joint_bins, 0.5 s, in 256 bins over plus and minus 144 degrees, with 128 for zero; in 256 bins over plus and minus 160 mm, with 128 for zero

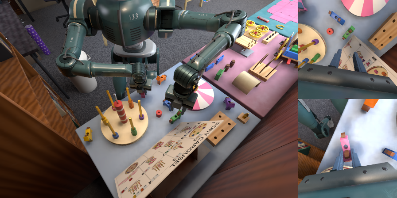R joints 83 -2 -99 95 -89 80 -79, 301 102 48, -16 1 -99, 8 100 0, 22. L joints 116 51 -117 97 105 -83 19, 481 280 182, 1 1 -100, 38 93 1, 36. Torso joints 324. Base. Camera 813 203 750, -55 -7 -83, -8 100 -3

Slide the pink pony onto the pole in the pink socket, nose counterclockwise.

134 132 134 132 134 133 132 0 128 128 128 128 128 128 128 83 128 128 128 128
